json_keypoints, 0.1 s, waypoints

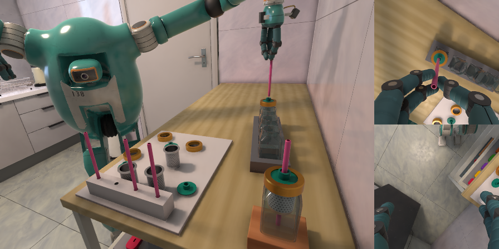R 394 -193 303, 0 0 -100, 0 100 0, 126, tips 0 -75 146, 12 74 147, -12 74 147. L 358 626 275, -6 6 -100, 98 -18 -7, 0, tips 0 7 145, 12 -10 146, -12 -3 145. Base. Camera 981 178 337, -90 20 -38, 25 96 -8
{"right": {"points": [394.5, -193.4, 422.6, 394.5, -266.4, 302.6, 394.5, -120.3, 302.7], "thumb": [0.0, -74.9, 145.6], "index": [11.5, 73.6, 146.7], "middle": [-11.5, 73.6, 146.7]}, "left": {"points": [365.0, 618.9, 394.8, 367.6, 623.8, 274.5, 347.9, 627.5, 275.9], "thumb": [0.0, 7.1, 144.6], "index": [11.5, -10.0, 145.9], "middle": [-11.5, -3.4, 145.0]}, "base": [0.0, 0.0, 0.000]}

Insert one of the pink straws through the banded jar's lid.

{"right": {"points": [394.8, -193.5, 422.6, 394.8, -266.4, 302.6, 394.8, -120.3, 302.7]}, "left": {"points": [365.4, 617.8, 385.8, 368.4, 623.3, 265.5, 348.8, 626.9, 266.9], "thumb": [0.0, 3.4, 142.8], "index": [11.5, -3.7, 143.4], "middle": [-11.5, -2.1, 144.6]}}
